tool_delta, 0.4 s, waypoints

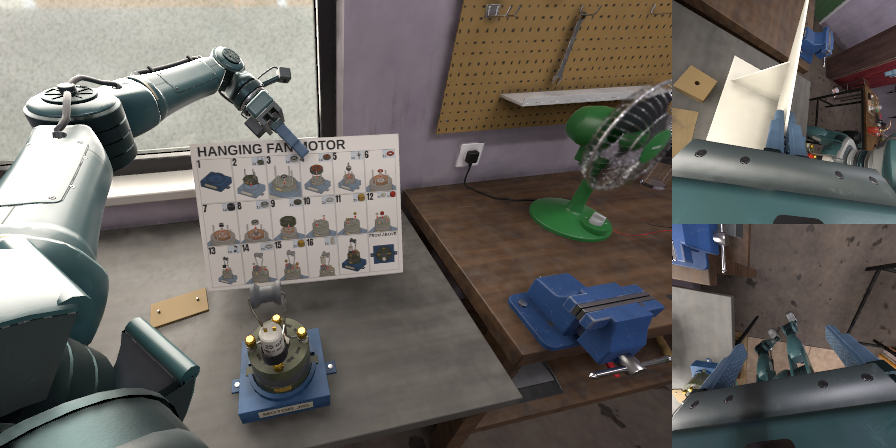R 395 243 37, 0 100 0, 57 0 -82, 110. L -71 256 574, 69 66 -29, 12 -50 -86, 3. Base. Camera 576, 0 61 79, 100 0 0

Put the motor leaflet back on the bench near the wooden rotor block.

R499499499500500500500 L499501499500500500501 B516484500
